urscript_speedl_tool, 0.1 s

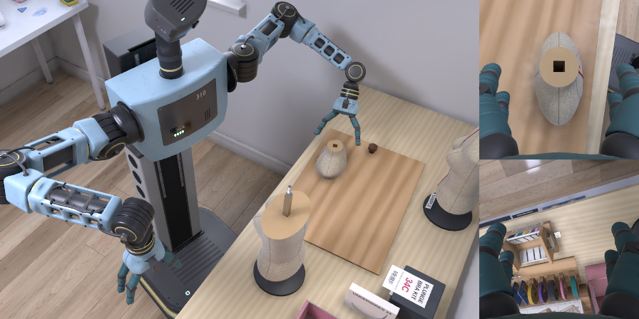R -207 943 505, 0 100 0, 75 0 66, 112, tips 19 -66 131, 19 66 131, -19 66 131, -19 -66 131. L 329 1086 1097, -24 77 -60, -93 0 37, 112, tips 19 70 129, 19 -71 129, -19 -70 129, -19 70 129. Base. Camera 1996, 0 74 68, 100 0 0

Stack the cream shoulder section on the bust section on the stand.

speedl(in_tool([0.000, 0.000, 0.000, 0.00, 0.00, 0.00]), a=5) # right
rq_move(0) # right
set_thumb([0.000, 0.000, 0.000]) # right
set_index([0.000, 0.000, 0.000]) # right
set_middle([0.000, 0.000, 0.000]) # right
set_ring([0.000, 0.000, 0.000]) # right
speedl(in_tool([-0.048, -0.001, 0.124, 0.00, 0.00, 0.00]), a=5) # left
rq_move(0) # left
set_thumb([0.000, -0.026, 0.007]) # left
set_index([0.000, 0.020, 0.006]) # left
set_middle([0.000, 0.018, 0.006]) # left
set_ring([0.000, -0.020, 0.007]) # left
set_base([0.000, 0.000, 0.00])
